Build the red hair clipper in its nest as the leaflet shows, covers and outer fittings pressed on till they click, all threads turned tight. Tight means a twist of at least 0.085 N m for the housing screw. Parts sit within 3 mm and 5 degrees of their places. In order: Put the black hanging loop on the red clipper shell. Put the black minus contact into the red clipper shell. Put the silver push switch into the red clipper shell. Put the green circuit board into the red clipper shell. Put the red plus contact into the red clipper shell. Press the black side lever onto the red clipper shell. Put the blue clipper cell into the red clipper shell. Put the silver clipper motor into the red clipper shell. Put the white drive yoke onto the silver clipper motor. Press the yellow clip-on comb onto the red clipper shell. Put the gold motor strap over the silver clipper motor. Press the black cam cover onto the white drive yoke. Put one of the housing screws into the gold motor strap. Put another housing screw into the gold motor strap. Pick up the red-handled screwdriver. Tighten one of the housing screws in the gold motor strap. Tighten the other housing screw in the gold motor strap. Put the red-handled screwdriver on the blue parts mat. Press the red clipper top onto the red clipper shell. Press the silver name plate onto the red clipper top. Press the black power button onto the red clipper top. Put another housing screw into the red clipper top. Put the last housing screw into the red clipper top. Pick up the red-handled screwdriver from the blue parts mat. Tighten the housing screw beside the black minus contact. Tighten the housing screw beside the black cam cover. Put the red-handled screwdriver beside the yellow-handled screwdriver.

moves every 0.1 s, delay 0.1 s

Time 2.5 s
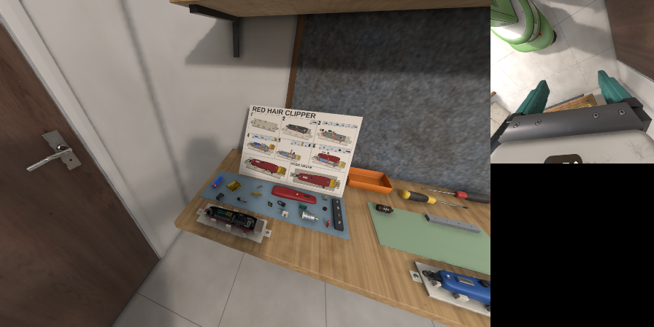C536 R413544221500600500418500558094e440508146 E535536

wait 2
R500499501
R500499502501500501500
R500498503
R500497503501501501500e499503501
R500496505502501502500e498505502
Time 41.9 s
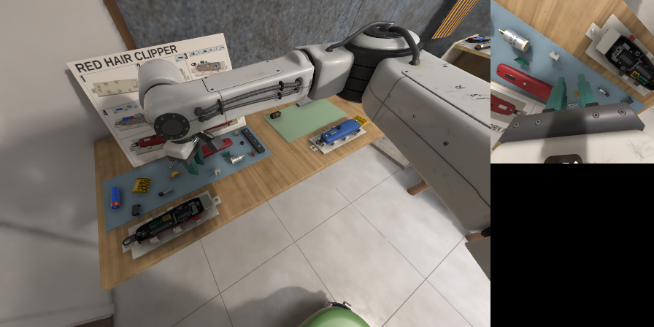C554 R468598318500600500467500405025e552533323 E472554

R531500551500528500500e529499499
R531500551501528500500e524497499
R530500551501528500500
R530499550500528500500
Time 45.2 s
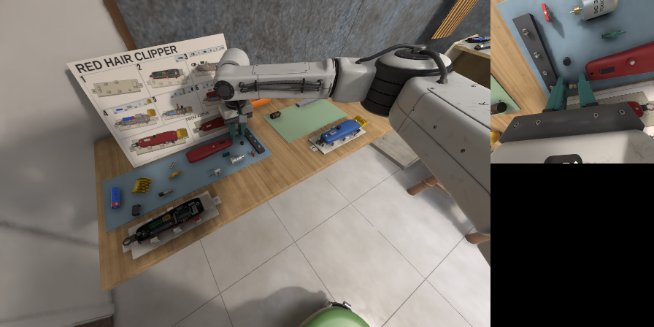C554 R493610360500600500410500457025e569540321 E472554

hold
R500500500500500500483
hold
hold
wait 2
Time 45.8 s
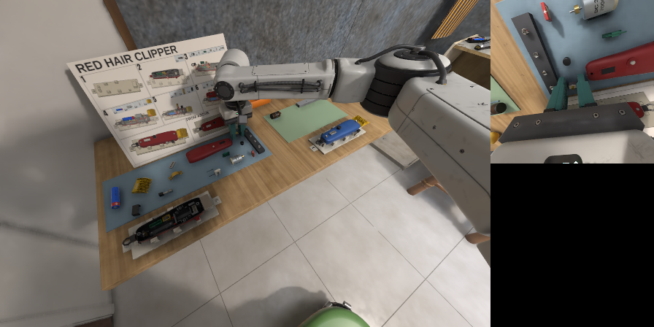C554 R493610360500600500410500457018e569540321 E472554

hold
hold
R500499499500500500495
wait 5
R500487500
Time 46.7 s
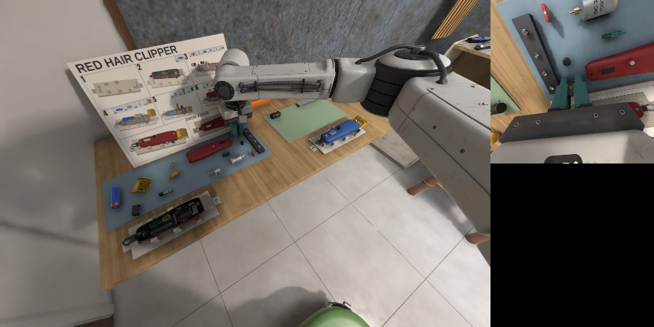C554 R493610360500600500410500457013e569540321 E472554

R500474499e503485501
R496467491e501481502
R490470481500499500500e501483501
R481481466e497488501
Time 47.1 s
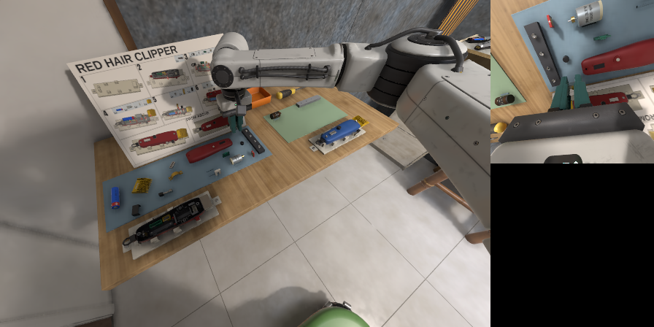C554 R491598356500600501410500457013e570533322 E472554

R475493454499499500500
R472500448499498500500
R471500447
R471500447500499500500e478499502
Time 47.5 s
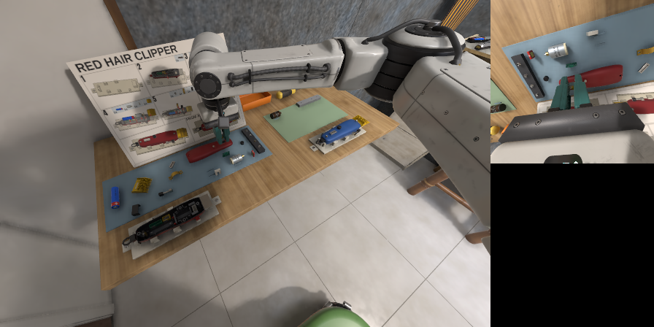C554 R480596335500600500411500455013e565533322 E472554

R471500447500499500500
R472499448499498500500
R471499448
R472500447500499500500e466501498
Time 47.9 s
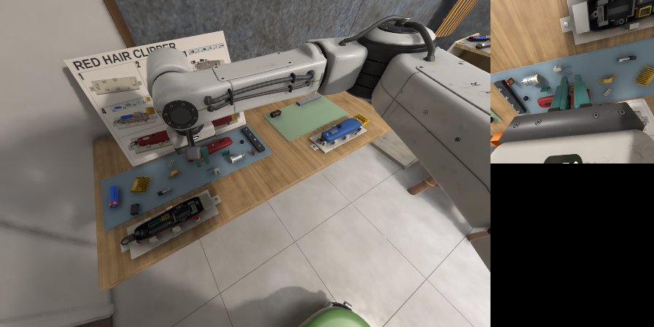C554 R467595313500600500412500453013e553532323 E472554

R472500447500499500500e462500496
R471500448500498500500e459501494
R472502449e459504492
R477505456e464507491
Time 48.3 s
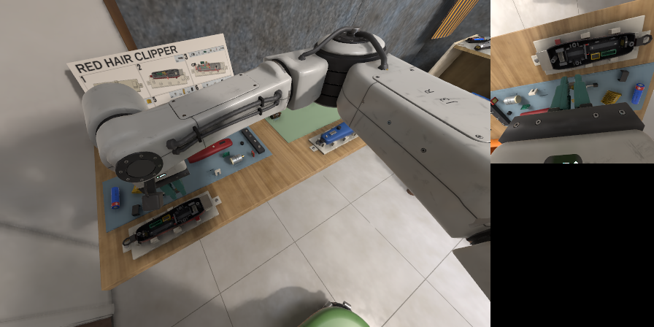C554 R455597291501600501413501451013e536534320 E472554

R482511467499499501500e474510492
R490518482e487512495
R497520495
R500514500500500500500
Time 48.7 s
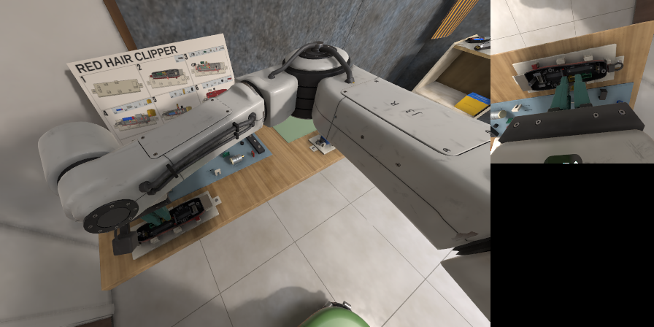C554 R450603282500600500413500451013e528538318 E472554

hold
hold
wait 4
R501500500
R501501499
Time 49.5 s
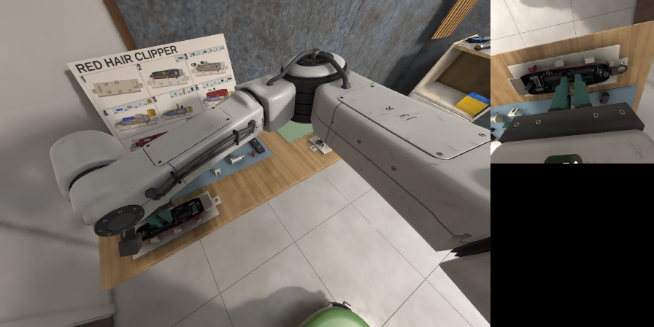C554 R450605282500600500413500451013e528540318 E472554

R501502499500500499500
R501502500
R500503500
R500503500
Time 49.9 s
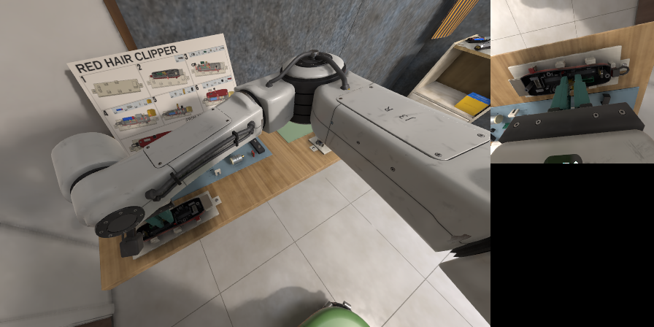C554 R451606282501600500413501451013e528540318 E472554

hold
hold
R500501500
R500500500
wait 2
R500501499
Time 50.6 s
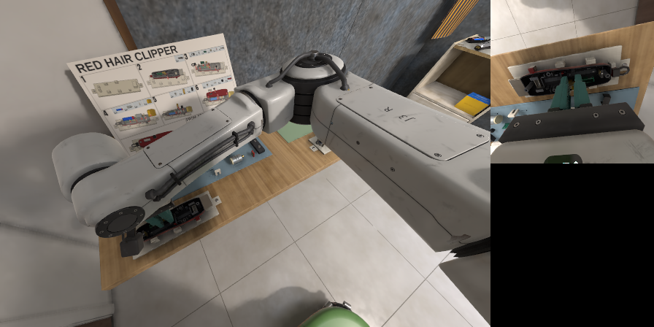C554 R451606282501600500413501451013e528540318 E472554

R500502499
hold
hold
R500500500
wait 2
R500501500
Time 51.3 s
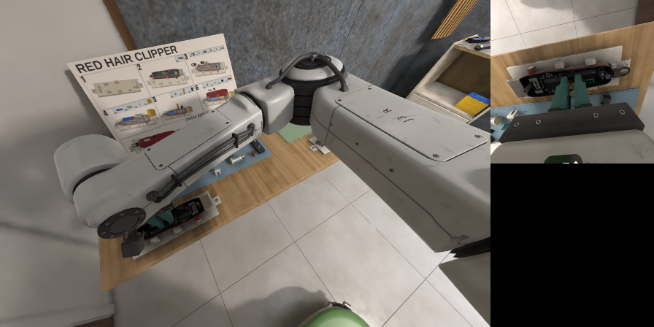C554 R450607282501600500413501451013e528541317 E472554

R500502500500500500510
R500502500500500500507
hold
hold
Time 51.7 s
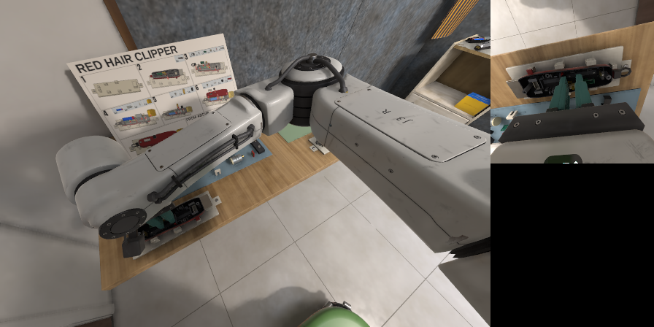C554 R450608282501600500413501451021e528541317 E472554

hold
hold
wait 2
R501485500
R503473504
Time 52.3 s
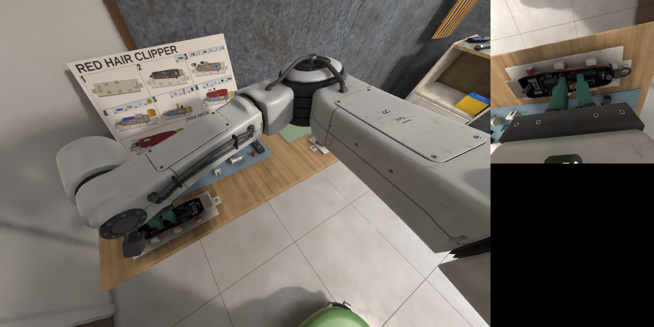C554 R451607282501600500413501451020e528541317 E472554

R512476521e520483508
R522487539500501500519e533488510
R528494551e542493510
R530498555e545496508
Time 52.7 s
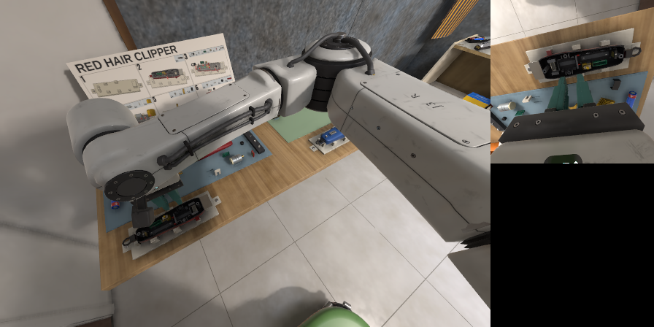C554 R457599293501600500413500451020e536535320 E472554

R532499556500501500500e543498505
R532500556e540498503
R532500556e538497501
R532500555500501500500e532497500
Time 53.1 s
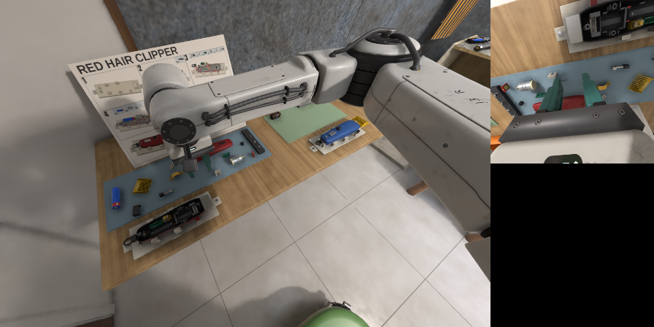C554 R470599317500600500412500452039e554535323 E472554

R530501552e527498499
R526506546501501500500e522502498
R517513531e513507498
R508519515e503511499
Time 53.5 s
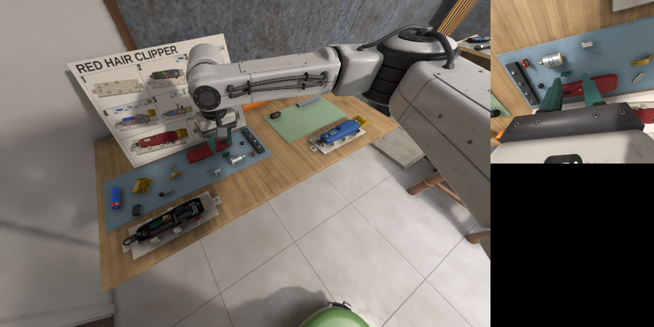C554 R482601338500600500411500453039e566535322 E472554

R502515504e499506500
Re500501500
hold
hold
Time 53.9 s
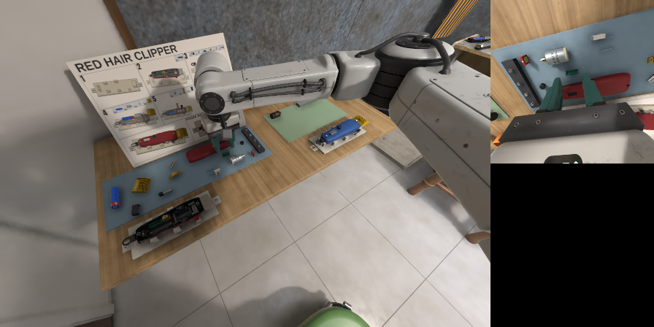C554 R483605340500600500412500453039e567536322 E472554

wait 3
R500504499
R499507499
R499509499
R500508499
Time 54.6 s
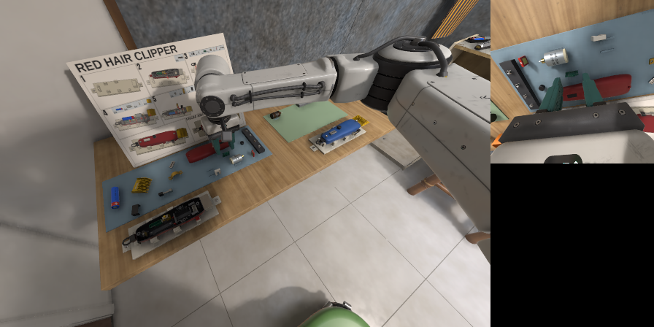C554 R483606340500600500412500453039e567537322 E472554

R500505499
R500502500
hold
hold
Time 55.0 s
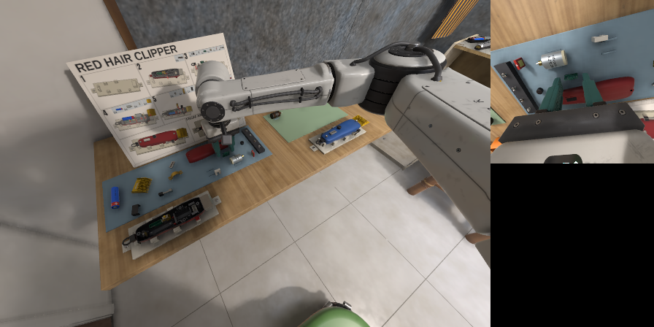C554 R483609340500600500411500453039e567539322 E472554

R500499500500499500479
hold
hold
hold
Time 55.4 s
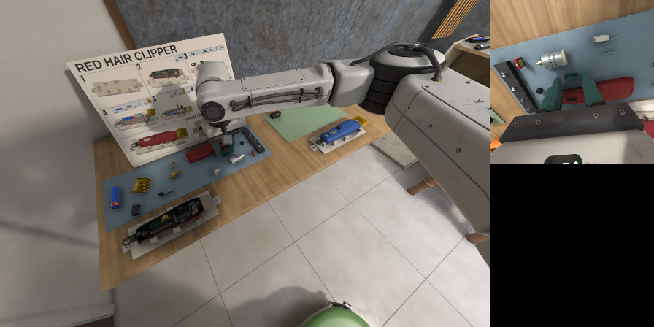C554 R483609340500600500412500453039e567539322 E472554

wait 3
R500500500500500500492
hold
hold
R500486500
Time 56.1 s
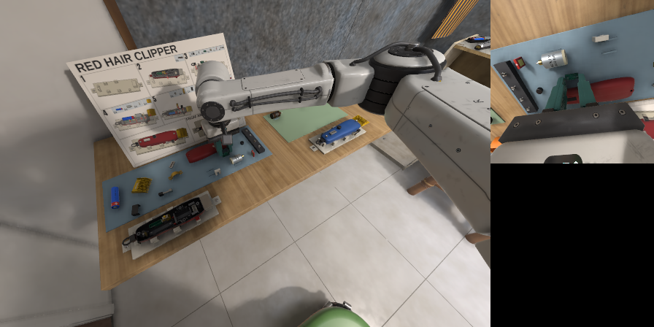C554 R483609340500600500412500453025e567539322 E472554

R499472498
R493467489e497479502
R485471478
R475482463
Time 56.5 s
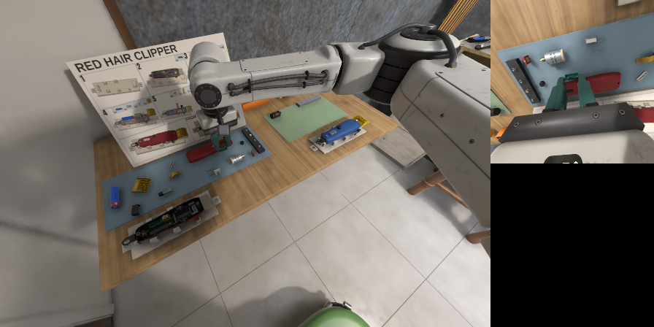C554 R481598337500600500412500453025e566533322 E472554

R467493453
R463499448499499500500e464501500
R463500447e463499499
R464500447500499501500
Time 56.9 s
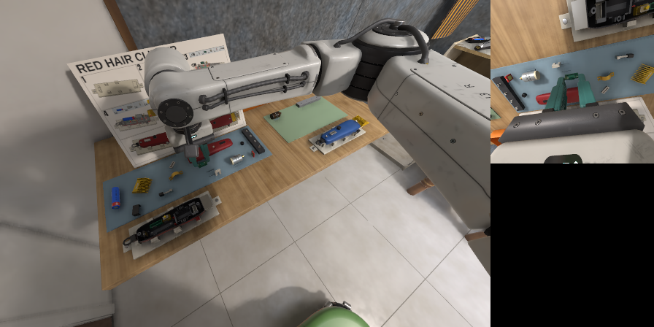C554 R465596314500600500412500452025e550532323 E472554

R464501447
R463498447
R464501448500499500500e453500489
R469504455
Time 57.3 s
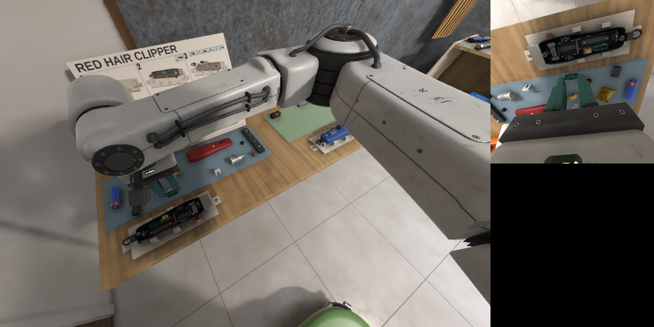C554 R451595294500600500413500451025e536533320 E472554

R475509464
R486518480
R495522493
R500515499
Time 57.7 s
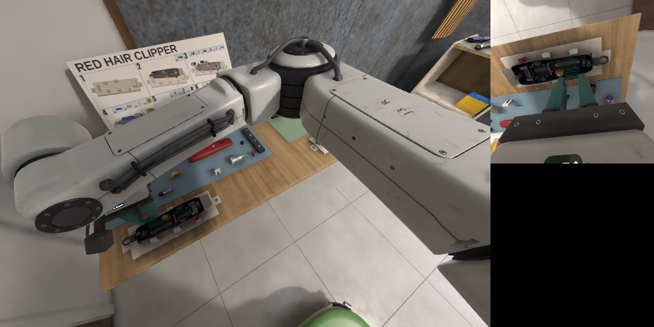C554 R443600282500600500413500451025e522535316 E472554

R500505500
hold
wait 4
R500500500
R501502500
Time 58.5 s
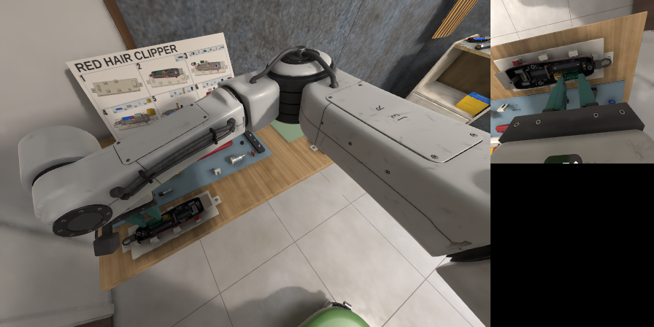C554 R443603282500600500413500451025e522538315 E472554

hold
R500502500
R500502500
R500503499
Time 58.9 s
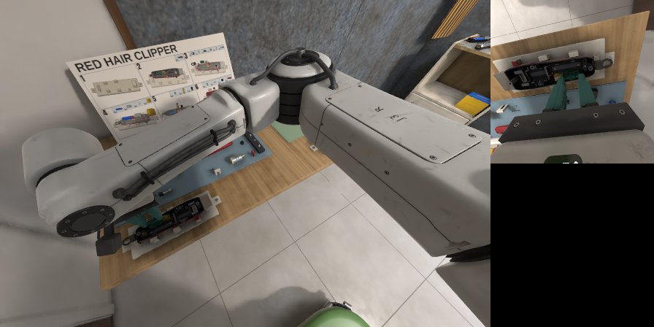C554 R443604282500600500413500451025e522539315 E472554

hold
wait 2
R500501500
R500502500499499500510
R500501500499499500505
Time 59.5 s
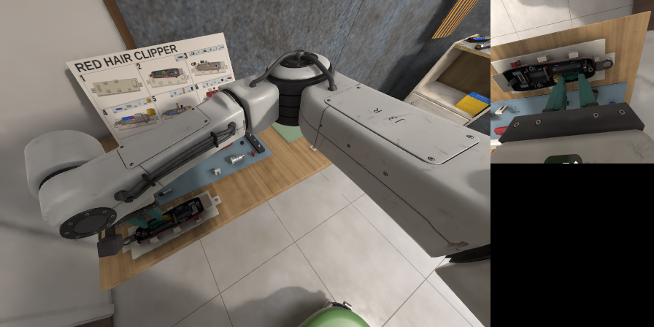C554 R443605282500600500413500451025e522539315 E472554

R500500501500500500500
hold
hold
hold
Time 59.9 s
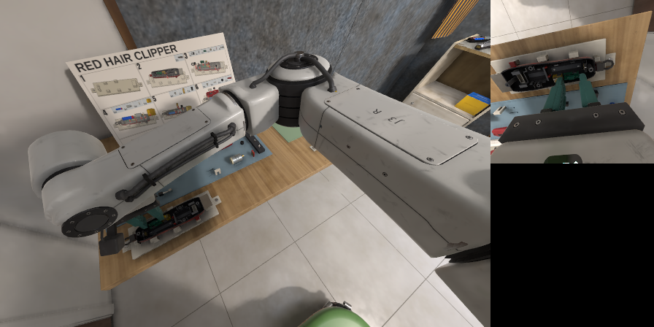C554 R443605282500600500413500450030e522540315 E472554

hold
hold
R501487500e500490501
R505477503500497500500e506484504
R518479516500488500500e520483509
